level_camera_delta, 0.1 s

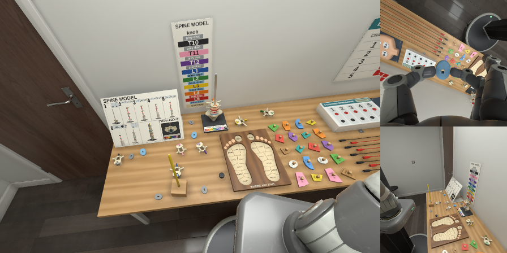R 810 345 390, -1 100 -1, -86 -1 -51, 29, tips 0 -29 158, 30 97 176, 0 24 160, -30 99 175. Base. Camera 858, -6 77 63, 100 8 0

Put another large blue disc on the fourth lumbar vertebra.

R499500501500500500485t500503499i500500500m500495498r500500500 B500500532
